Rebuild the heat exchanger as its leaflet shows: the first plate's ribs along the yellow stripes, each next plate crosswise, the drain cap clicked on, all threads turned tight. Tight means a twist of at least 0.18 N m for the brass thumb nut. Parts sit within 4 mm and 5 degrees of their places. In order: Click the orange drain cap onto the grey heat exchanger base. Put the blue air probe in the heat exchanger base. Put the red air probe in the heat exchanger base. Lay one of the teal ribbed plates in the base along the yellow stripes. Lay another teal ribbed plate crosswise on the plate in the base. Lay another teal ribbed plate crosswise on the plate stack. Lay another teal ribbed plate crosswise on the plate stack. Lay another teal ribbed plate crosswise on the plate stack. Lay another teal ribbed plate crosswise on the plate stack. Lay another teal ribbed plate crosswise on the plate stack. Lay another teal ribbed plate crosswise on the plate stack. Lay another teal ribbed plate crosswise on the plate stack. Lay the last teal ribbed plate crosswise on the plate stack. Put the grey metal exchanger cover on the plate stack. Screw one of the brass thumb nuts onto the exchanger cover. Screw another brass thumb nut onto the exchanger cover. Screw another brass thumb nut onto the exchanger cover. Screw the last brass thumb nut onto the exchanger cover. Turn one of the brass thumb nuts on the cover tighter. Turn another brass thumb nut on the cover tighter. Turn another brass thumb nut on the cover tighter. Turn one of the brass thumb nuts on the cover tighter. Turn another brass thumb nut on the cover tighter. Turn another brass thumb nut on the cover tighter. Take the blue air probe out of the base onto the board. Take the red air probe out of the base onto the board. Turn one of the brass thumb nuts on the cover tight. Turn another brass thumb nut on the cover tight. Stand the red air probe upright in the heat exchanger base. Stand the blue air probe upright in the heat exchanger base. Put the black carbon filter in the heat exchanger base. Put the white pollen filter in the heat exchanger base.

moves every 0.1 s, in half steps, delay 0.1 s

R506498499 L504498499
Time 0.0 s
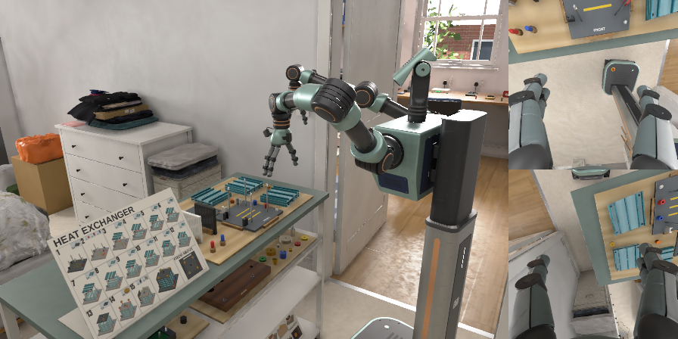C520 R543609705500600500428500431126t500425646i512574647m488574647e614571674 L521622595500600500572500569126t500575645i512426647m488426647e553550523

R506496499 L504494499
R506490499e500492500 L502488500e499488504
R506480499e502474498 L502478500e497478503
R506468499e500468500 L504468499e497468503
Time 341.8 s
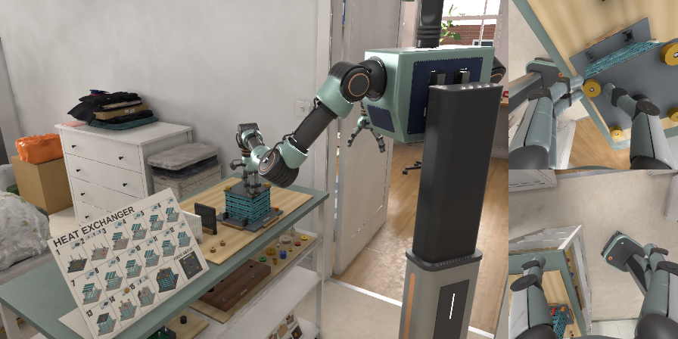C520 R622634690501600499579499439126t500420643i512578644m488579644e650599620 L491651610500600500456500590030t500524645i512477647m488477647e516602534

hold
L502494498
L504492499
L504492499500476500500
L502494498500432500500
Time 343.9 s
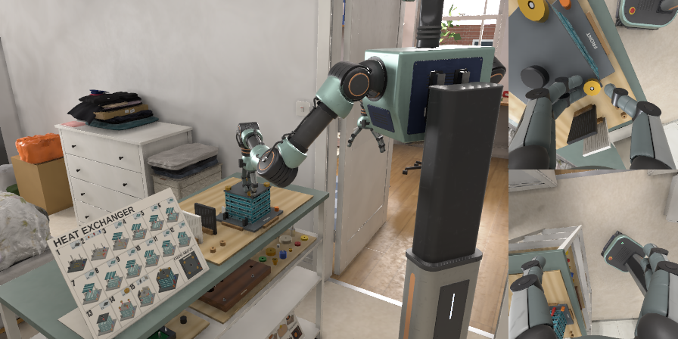C520 R622634690501600499579499439126t500420643i512578644m488579644e650599620 L492650609500600500543500410032t500525645i512476647m488476647e515601533

L504504499500412500500
L504510499500458500500
L502508498
hold
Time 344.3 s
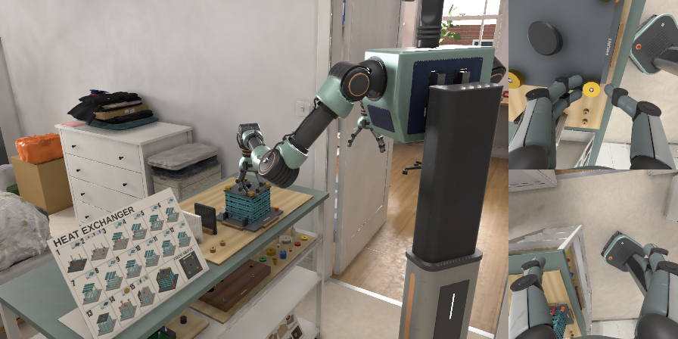C520 R622634690501600499579499439126t500420643i512578644m488579644e650599620 L492652609500600500587500450032t500525645i512477646m488476647e516602534

hold
hold
Lt500496500i500503500m500504500
Lt500488500i500511500m500511500
Lt500496500i500502500m500502500
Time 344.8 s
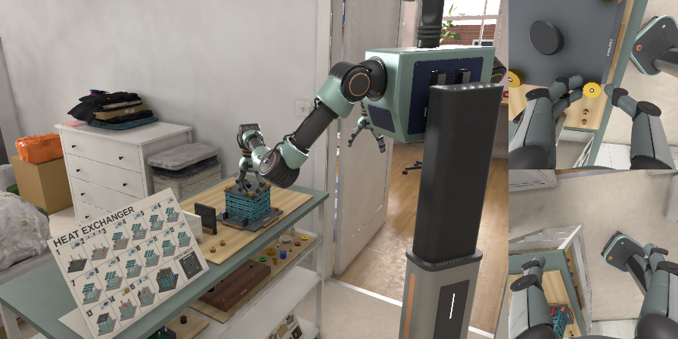C520 R622634690501600499579499439126t500420643i512578644m488579644e650599620 L492652609499600500587501450030t500524645i512477646m488477646e516602534

Lt500494498i500505499m500505499
Lt500487494i500509497m500509497
Lt500479490i500516494m500516494
L503502497500508500500m500517494
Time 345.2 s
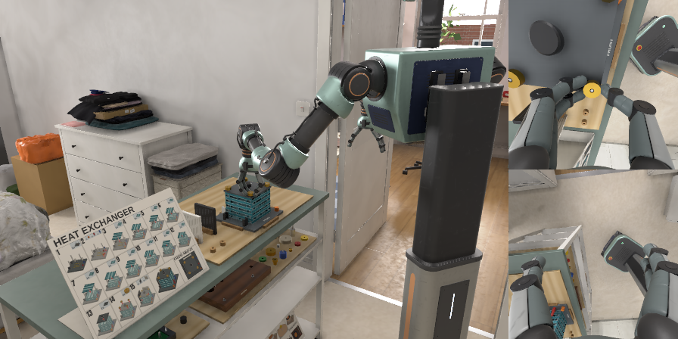C520 R622634690501600499579499439126t500420643i512578644m488579644e650599620 L492652609499600500587500450018t500517645i512484645m488482646e516602534

L503502497500544500500t500480491i500514495m500517494
L501502496500582498500
L501502496498600498500
L501502496498606500500
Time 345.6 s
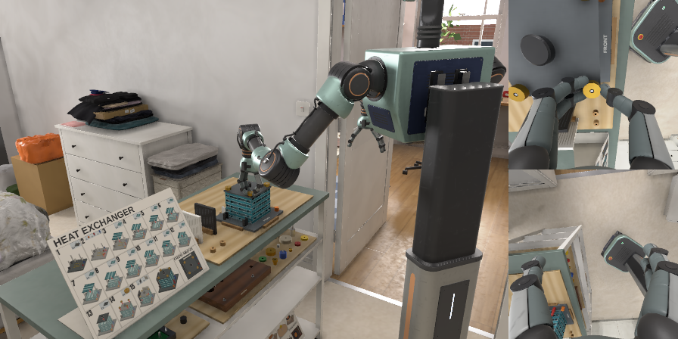C520 R622634690501600499579499439126t500420643i512578644m488579644e650599620 L492652609500600501568501427015t500516644i512485645m488484645e516602533

L500502498500604500500
L500502498500606500500
L500502498500604500500
L500502498498604500500
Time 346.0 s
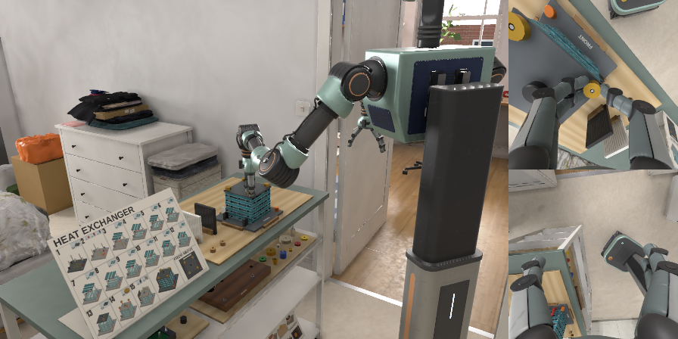C520 R622634690501600499579499439126t500420643i512578644m488579644e650599620 L492652609500600501498501400015t500517644i512486645m488484645e515601533

L500502498498604500500
L502502500500604500500
L502502500500604500500
L502502500500600500500
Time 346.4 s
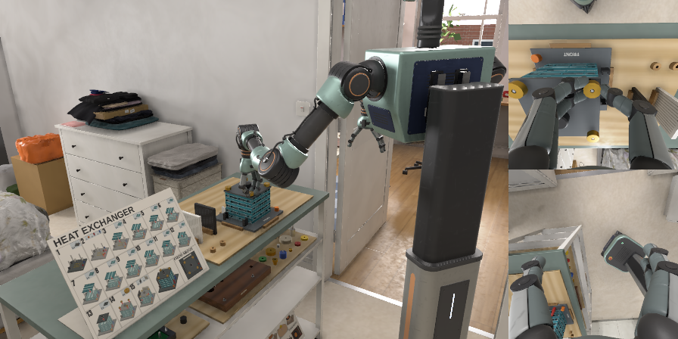C520 R622634690501600499579499439126t500420643i512578644m488579644e650599620 L491652609500600500430500428015t500517644i512486645m488484645e515601533

L502502500500562502500
L502502498500526502500
hold
hold
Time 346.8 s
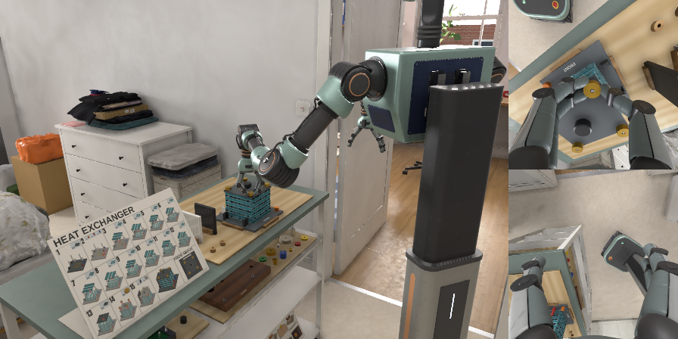C520 R622634690501600499579499439126t500420643i512578644m488579644e650599620 L491652609499600501405500467015t500517644i512486645m488484645e515601533

L502498498500500500500
hold
hold
hold
L502498498500500500500
